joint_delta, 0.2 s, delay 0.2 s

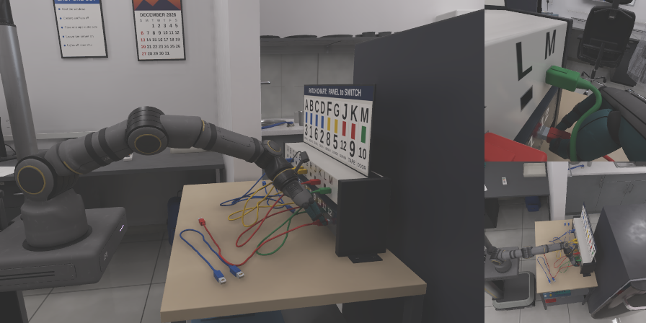R joints 13 63 38 59 90 -68 -30, 699 -64 68, 58 -6 -81, -9 -100 1, 2, tips 11 30 104, 14 51 106, 6 38 53. Torso joints 484. Base. Camera 433 -774 394, 10 97 -23, 99 -11 -3

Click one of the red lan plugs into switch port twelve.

R482526502449511484514498t507536478i507462475m500500500
